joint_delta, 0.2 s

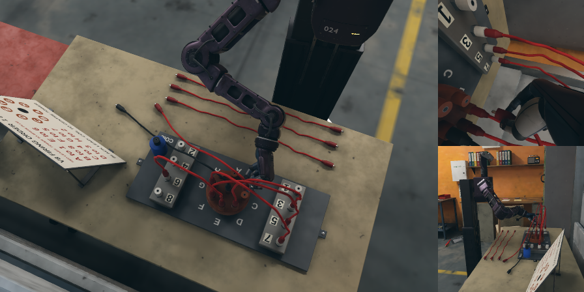R joints 36 44 -70 116 -14 -71 15, 507 -163 168, 57 -59 -57, 72 69 -1, 4, tips 12 27 103, 13 50 105, 5 37 53, -9 36 47, -18 35 43. Torso joints 791. Base. Camera 854 -160 1178, -40 -10 -91, -22 98 -1

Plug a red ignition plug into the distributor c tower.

R500500500500500500500496t503525489i505476488m500500500r500500500l500500500 B500500500
